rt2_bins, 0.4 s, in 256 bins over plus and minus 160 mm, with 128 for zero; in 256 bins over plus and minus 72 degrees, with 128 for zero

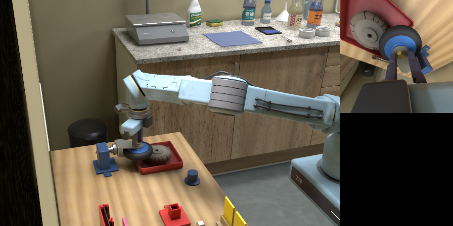R 625 -331 103, 1 0 -100, 69 73 0, 23. Base. Camera 904 828 795, -28 -85 -45, -95 31 2

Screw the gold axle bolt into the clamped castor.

0 135 126 128 127 129 214 174 128 128 128
